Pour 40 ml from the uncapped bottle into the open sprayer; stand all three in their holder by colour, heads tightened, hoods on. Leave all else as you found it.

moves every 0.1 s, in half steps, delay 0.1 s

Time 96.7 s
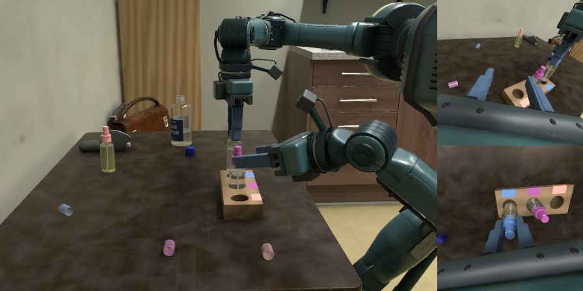C517 R507565481500600500518500402023e533511551 L512558433424526559561499579058e612584374

R502528500
R500530498
R500528500
R500522500
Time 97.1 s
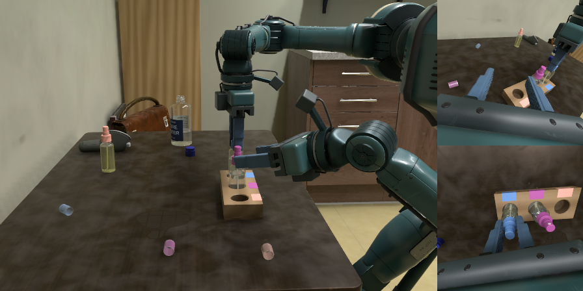C517 R508571481500600500518500402023e533514551 L512558433424526559561499579058e612584374

R500514500
hold
hold
hold
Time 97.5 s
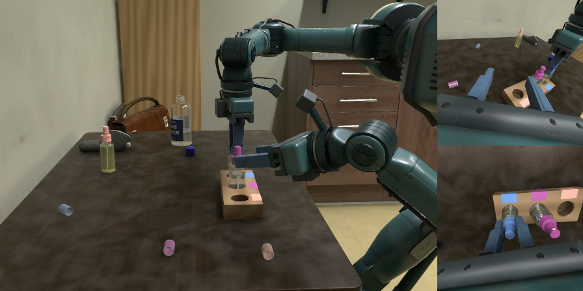C517 R508574481500600501518501402023e533515551 L512558433424526559561499579058e612584374

hold
hold
hold
hold
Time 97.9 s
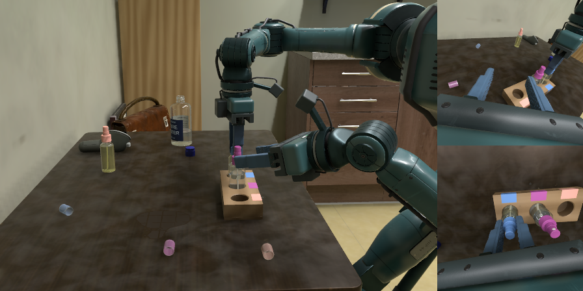C517 R508574481500600501518501402023e533515551 L512558433424526559561499579058e612584374

hold
hold
hold
hold
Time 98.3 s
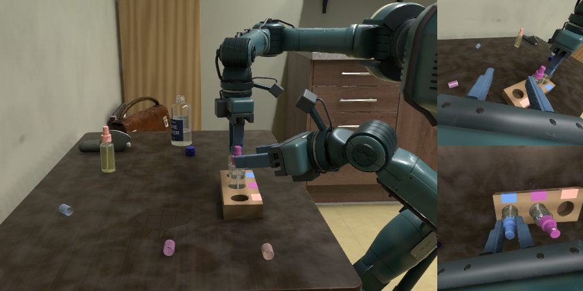C517 R508574481500600501518501402023e533515551 L512558433424526559561499579058e612584374

hold
hold
hold
R500504500498500500519
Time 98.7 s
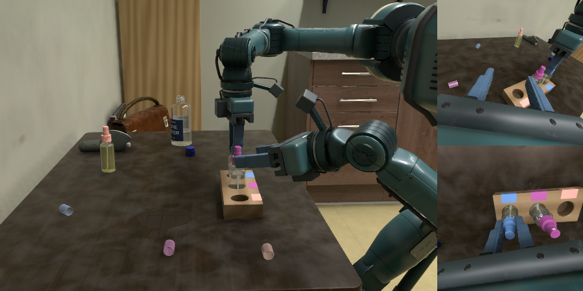C517 R508574481500600501518501402023e533515551 L512558433424526559561499579058e612584374

hold
R500502500500500500500
hold
hold
